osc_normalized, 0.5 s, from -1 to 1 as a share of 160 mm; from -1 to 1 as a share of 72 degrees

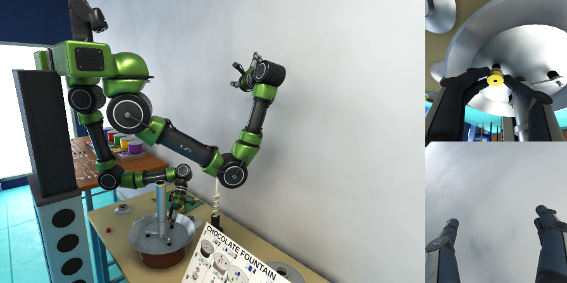R 566 -245 825, 62 73 29, 33 -58 75, 126, tips 0 -75 146, 12 74 147, -12 74 147. L 311 -61 131, -22 17 -96, -59 -81 -1, 21, tips 0 19 145, 12 -18 146, -12 -18 147. Base. Camera -207 -907 810, 65 71 -28, 74 -67 2

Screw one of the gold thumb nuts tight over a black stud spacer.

[0.000, 0.002, 0.000, 0.000, 0.000, 0.000, -1.00, 0.000, 0.000, 0.000, 0.000, 0.000, 0.000, 0.000, 0.000, 0.000, 0.008, 0.011, 0.000, -0.005, 0.002, 0.748, 0.57, 0.000, 0.020, -0.003, 0.000, -0.012, 0.001, 0.000, -0.031, 0.002, 0.000, 0.000, 0.000]
